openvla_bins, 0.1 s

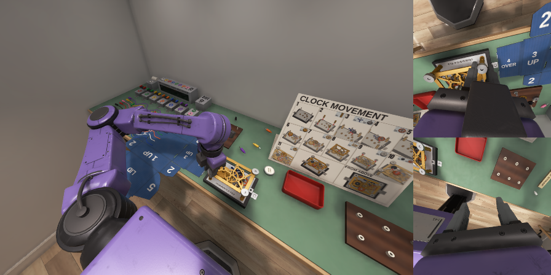R 379 109 202, 0 69 73, 100 6 -6, 62. L 14 120 503, 0 69 73, -53 -62 58, 23. Base. Head 32 46. Camera 536, 0 -69 -73

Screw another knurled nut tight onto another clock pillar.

128 128 128 128 128 128 168 128 128 128 128 159 161 0 128 128 128 128 128
